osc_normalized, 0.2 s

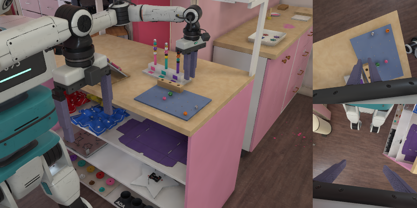R 371 37 235, 0 0 -100, 0 100 0, 128. L 346 636 111, 0 0 -100, -28 -96 0, 21. Base. Camera 853 -380 665, -47 71 -52, 84 55 -1

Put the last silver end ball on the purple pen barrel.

[0.000, 0.000, 0.000, 0.000, 0.000, 0.000, -1.00, 0.136, -0.134, -0.106, -0.003, -0.008, 0.224, 0.67, 0.000, 0.000, 0.000]
